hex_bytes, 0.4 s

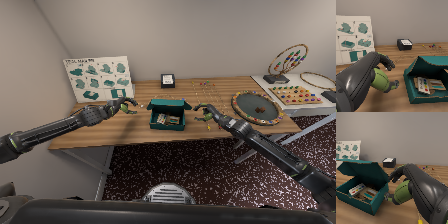R 161 487 391, -70 66 28, 3 -36 93, 37, tips 15 21 124, 24 73 125, 6 73 125, -10 40 66, -21 39 60. L -183 466 416, 63 74 24, 18 16 -97, 37, tips 15 -21 124, 23 -73 125, 7 -73 126, -10 -40 67, -22 -39 59. Base. Head 2 50. Camera 1417, 0 77 64, 100 0 0

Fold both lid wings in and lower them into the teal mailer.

7DE90078672077FBA39D58008008008008008008008008008008008008008008008446C08098FC8954E29C2800800800800800800800800800800800800800800800800800800800800
